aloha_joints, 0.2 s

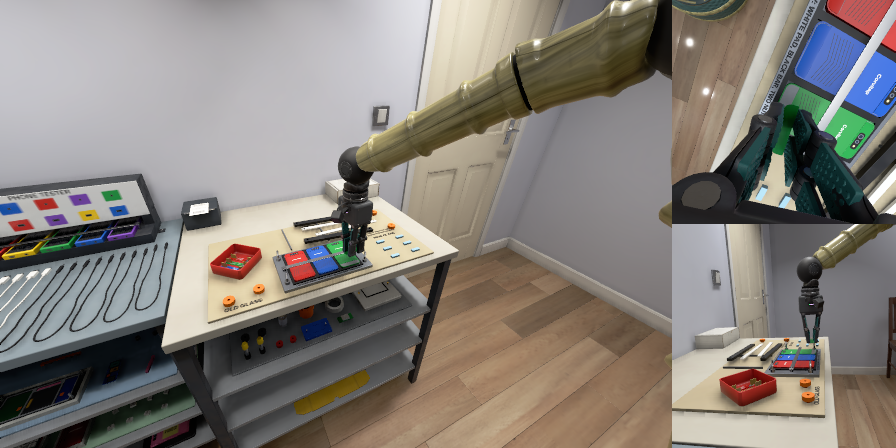R joints 144 18 35 104 -41 -59 105, 708 -83 76, 1 -1 -100, 86 50 0, 13. Torso joints 401. Camera 140 -5 475, 87 -4 -50, -5 -100 0
[2.506, 0.321, 0.611, 1.823, -0.707, -1.024, 1.839, 0.12, 0.401]

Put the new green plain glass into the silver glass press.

[2.515, 0.284, 0.583, 1.844, -0.677, -0.977, 1.982, 0.10, 0.400]
